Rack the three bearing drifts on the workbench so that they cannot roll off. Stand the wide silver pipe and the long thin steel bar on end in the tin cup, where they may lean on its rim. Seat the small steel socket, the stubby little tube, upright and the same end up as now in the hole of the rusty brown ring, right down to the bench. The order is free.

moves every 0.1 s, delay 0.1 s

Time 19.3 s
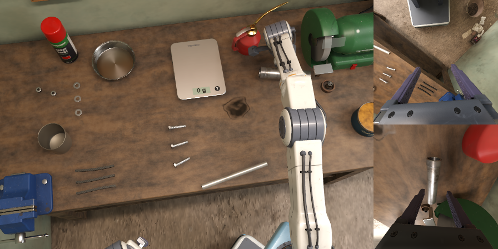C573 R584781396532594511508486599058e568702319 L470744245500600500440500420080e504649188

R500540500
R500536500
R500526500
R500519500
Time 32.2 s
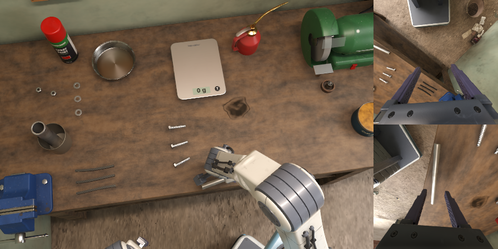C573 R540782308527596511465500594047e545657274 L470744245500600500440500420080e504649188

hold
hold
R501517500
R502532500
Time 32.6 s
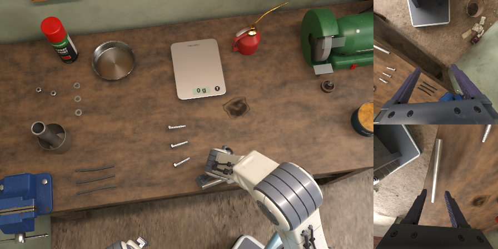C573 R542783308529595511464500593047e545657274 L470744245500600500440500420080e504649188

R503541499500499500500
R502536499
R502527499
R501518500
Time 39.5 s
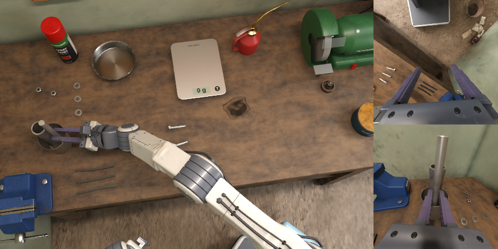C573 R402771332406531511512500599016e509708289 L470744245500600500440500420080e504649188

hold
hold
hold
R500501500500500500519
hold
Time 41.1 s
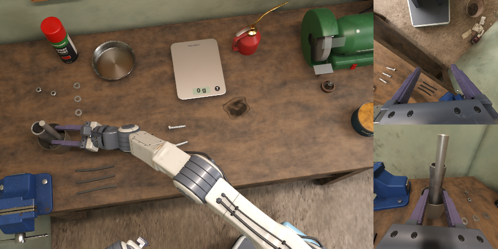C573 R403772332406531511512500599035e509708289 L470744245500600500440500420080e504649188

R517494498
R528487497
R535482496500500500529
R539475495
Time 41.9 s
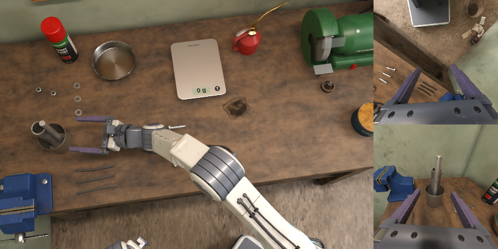C573 R421761330406531511512500599080e518689289 L470744245500600500440500420080e504649188

hold
hold
hold
hold
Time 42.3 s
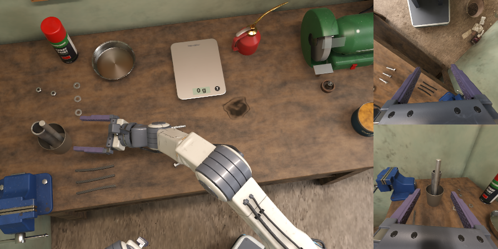C573 R424758329406531511511500599080e521685288 L470744245500600500440500420080e504649188

hold
hold
hold
hold
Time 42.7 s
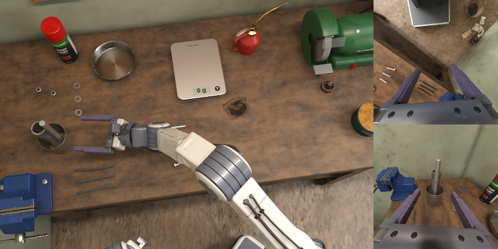C573 R424758330406531511511500599080e521685288 L470744245500600500440500420080e504649188

hold
hold
hold
hold
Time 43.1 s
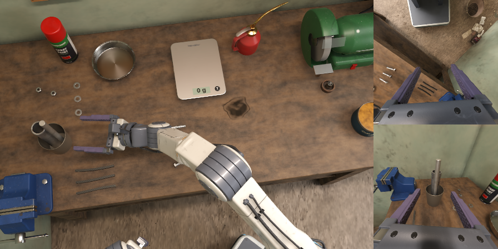C573 R424758330406531511511500599080e521685288 L470744245500600500440500420080e504649188

done
